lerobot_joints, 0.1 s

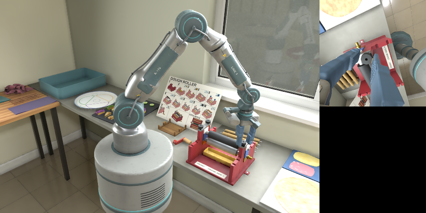R joints 117 30 112 0 38 -96, -200 -446 189, 0 0 -100, 36 93 0, 34. Torso joints 253. Base. Camera -828 380 838, 77 -48 -43, -53 -85 0
{"j1.pos": 117.4, "j2.pos": 30.3, "j3.pos": 111.9, "j4.pos": 0.2, "j5.pos": 37.7, "j6.pos": -96.4, "grip.pos": 38, "t1.pos": 253.3, "forward.pos": 0.0, "left.pos": 0.0, "turn_left.pos": 0.0}

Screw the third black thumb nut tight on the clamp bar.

{"j1.pos": 117.5, "j2.pos": 30.5, "j3.pos": 111.6, "j4.pos": 0.3, "j5.pos": 37.9, "j6.pos": -103.6, "grip.pos": 16, "t1.pos": 253.3, "forward.pos": 0.0, "left.pos": 0.0, "turn_left.pos": 0.0}
